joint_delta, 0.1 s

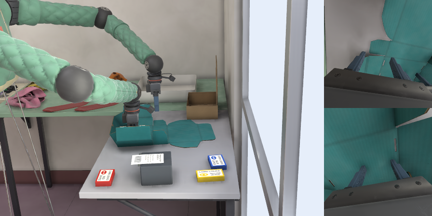R joints 71 28 -104 101 67 -72 76, 663 -8 15, 0 0 -100, 6 -100 0, 70. L joints 77 46 -103 99 80 -63 58, 757 212 78, 1 -12 -99, 4 -99 12, 70. Torso joints 800. Base. Camera 860 -1736 736, -4 95 -32, 100 2 -5

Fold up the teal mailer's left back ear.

R494497496492492506499501 L487485488483475504510500 T499 B500500500
